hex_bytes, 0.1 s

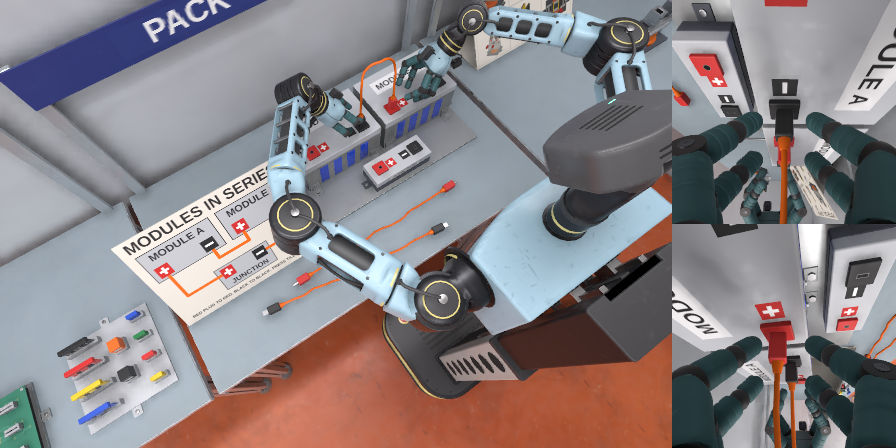R 149 821 721, -58 78 -23, 37 0 -93, 32, tips 19 -24 131, 19 24 131, -19 26 131, -19 -26 131. L -14 819 634, 49 81 31, -53 0 85, 32, tips 19 24 131, 19 -24 131, -19 -26 131, -19 26 131. Base. Camera 1012, -5 92 38, 100 6 0

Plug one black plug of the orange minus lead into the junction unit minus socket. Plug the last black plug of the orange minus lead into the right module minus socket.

82893177180A8557FFB5B8008008008008008008008008008008008008097686F980684D81DB58800800800800800800800800800800800800800800800
